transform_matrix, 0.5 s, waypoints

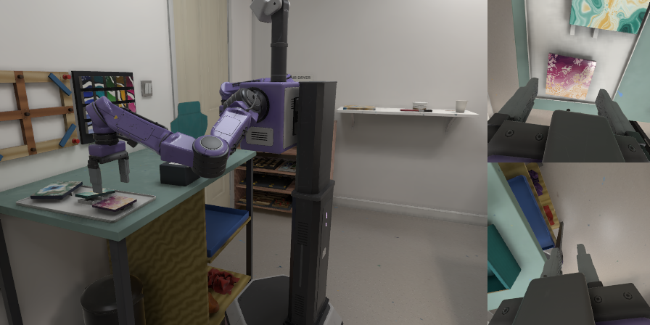R 557 -420 112, 0 -1 -100, 0 -100 1, 27. L 328 579 83, 0 0 -100, 10 -100 0, 94. Base. Camera -458 1162 383, 48 -84 -26, -87 -50 0
right matrix: 1.000 0.004 0.003 0.557 0.004 -1.000 -0.011 -0.420 0.003 0.011 -1.000 0.112; gripper: 0.027
left matrix: 0.995 0.098 0.002 0.328 0.098 -0.995 0.000 0.579 0.002 0.000 -1.000 0.083; gripper: 0.094
base: 0.000 0.000 0.000

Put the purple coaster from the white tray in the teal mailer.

left matrix: 0.994 0.107 0.002 0.326 0.107 -0.994 0.000 0.579 0.002 0.000 -1.000 0.029
